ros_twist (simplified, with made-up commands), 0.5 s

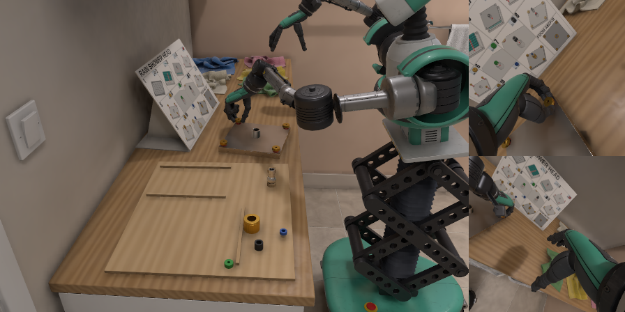R 400 -327 239, 0 0 -100, 100 0 0, 96, tips 15 -12 123, 21 106 124, 4 106 125, -13 107 122, -28 104 102. L 572 -126 38, 0 0 -100, -93 37 0, 16, tips 16 -32 123, 23 -62 124, 7 -63 124, -10 -40 60, -21 -40 55. Base. Camera 446 1185 625, 10 -87 -49, -100 -10 -3

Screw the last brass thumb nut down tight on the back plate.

right_twist: {linear: {x: 0.000, y: 0.000, z: 0.000}, angular: {x: 0.00, y: 0.00, z: 0.00}}
right_gripper: {position: 0.096}
right_thumb: {thumb_x: 0.000, thumb_y: 0.000, thumb_z: 0.000}
right_index: {index_x: 0.000, index_y: 0.000, index_z: 0.000}
right_middle: {middle_x: 0.000, middle_y: 0.000, middle_z: 0.000}
right_ring: {ring_x: 0.000, ring_y: 0.000, ring_z: 0.000}
right_little: {little_x: 0.000, little_y: 0.000, little_z: 0.000}
left_twist: {linear: {x: 0.002, y: 0.000, z: 0.000}, angular: {x: -0.01, y: 0.00, z: -1.72}}
left_gripper: {position: 0.003}
left_thumb: {thumb_x: -0.005, thumb_y: 0.053, thumb_z: 0.023}
left_index: {index_x: 0.005, index_y: -0.026, index_z: 0.010}
left_middle: {middle_x: 0.002, middle_y: -0.025, middle_z: 0.011}
left_ring: {ring_x: 0.000, ring_y: 0.000, ring_z: -0.001}
left_little: {little_x: -0.001, little_y: 0.000, little_z: -0.001}
cmd_vel: {linear: {x: 0.000, y: 0.000}, angular: {z: 0.000}}
